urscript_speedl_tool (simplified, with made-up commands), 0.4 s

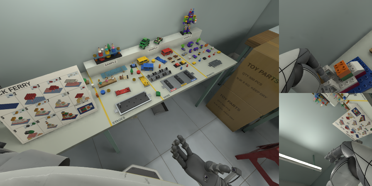R 167 365 73, -25 -95 18, -75 31 59, 104, tips 9 -10 133, 25 112 135, 7 113 135, -11 113 131. L -809 622 424, -1 100 2, 40 2 -92, 3, tips 16 -36 134, 18 -61 135, 7 -49 68, -11 -47 60. Base. Camera 699, 0 80 61, 100 0 0

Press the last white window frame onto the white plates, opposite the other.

right: speedl(in_tool([-0.001, -0.001, 0.000, 0.00, 0.00, 0.00]), a=5)
right: rq_move(0)
right: set_thumb([0.000, 0.000, 0.000])
right: set_index([0.000, 0.000, 0.000])
right: set_middle([0.000, 0.000, 0.000])
right: set_ring([0.000, 0.000, 0.000])
left: speedl(in_tool([0.000, 0.001, 0.023, 0.00, 0.00, 0.00]), a=5)
left: rq_move(255)
left: set_thumb([0.000, 0.000, 0.000])
left: set_index([0.000, 0.000, 0.000])
left: set_middle([0.000, 0.000, 0.000])
left: set_ring([0.000, 0.000, 0.000])
set_base([0.000, 0.000, 0.000])
